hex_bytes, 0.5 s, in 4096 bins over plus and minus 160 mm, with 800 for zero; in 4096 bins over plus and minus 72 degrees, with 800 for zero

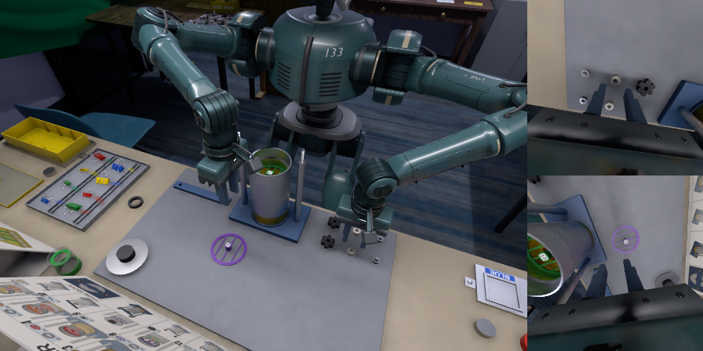R -85 486 439, 0 100 0, -48 0 -88, 30. L 207 615 401, 0 100 0, -91 0 41, 32. Base. Camera 672, -1 70 71, 100 2 0

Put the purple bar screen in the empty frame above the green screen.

80397ED0A8008009ADBA9800800800800800800B49800800800
